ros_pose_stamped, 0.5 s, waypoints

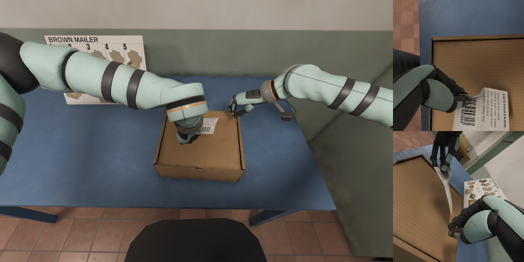R 478 -145 183, 11 16 -98, 25 95 18, 0, tips 12 35 104, 18 42 105, 3 41 105. L 410 -13 187, 55 -50 -67, 38 -57 73, 0, tips 12 -35 104, 17 -41 105, 3 -43 105. Base. Head -2 49. Camera 119 -4 592, 58 -2 -81, -3 -100 0
right_pose: {position: {x: 0.4779, y: -0.1453, z: 0.1827}, orientation: {x: 0.131, y: 0.987, z: 0.086, w: 0.043}}
right_gripper: {position: 0.0000}
right_thumb: {thumb_x: 0.0119, thumb_y: 0.0348, thumb_z: 0.1039}
right_index: {index_x: 0.0183, index_y: 0.0416, index_z: 0.1051}
right_middle: {middle_x: 0.0033, middle_y: 0.0410, middle_z: 0.1050}
left_pose: {position: {x: 0.4096, y: -0.0135, z: 0.1872}, orientation: {x: 0.865, y: 0.298, z: 0.194, w: 0.354}}
left_gripper: {position: 0.0000}
left_thumb: {thumb_x: 0.0120, thumb_y: -0.0352, thumb_z: 0.1039}
left_index: {index_x: 0.0174, index_y: -0.0409, index_z: 0.1051}
left_middle: {middle_x: 0.0035, middle_y: -0.0432, middle_z: 0.1052}
base: {forward: 0.0000, left: 0.0000, turn_left: 0.000}
head: {pan: -0.029, tilt: 0.851}

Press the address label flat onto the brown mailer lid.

right_pose: {position: {x: 0.4812, y: -0.1354, z: 0.1639}, orientation: {x: 0.078, y: 0.989, z: 0.128, w: 0.017}}
right_gripper: {position: 0.0003}
right_thumb: {thumb_x: 0.0118, thumb_y: 0.0364, thumb_z: 0.1028}
right_index: {index_x: 0.0182, index_y: 0.0389, index_z: 0.1040}
right_middle: {middle_x: 0.0034, middle_y: 0.0388, middle_z: 0.1038}
left_pose: {position: {x: 0.4066, y: -0.0185, z: 0.1873}, orientation: {x: 0.878, y: 0.320, z: 0.248, w: 0.254}}
left_thumb: {thumb_x: 0.0195, thumb_y: -0.0474, thumb_z: 0.0990}
left_index: {index_x: 0.0166, index_y: -0.0330, index_z: 0.1021}
left_middle: {middle_x: 0.0039, middle_y: -0.0378, middle_z: 0.1024}
head: {pan: -0.028, tilt: 0.849}
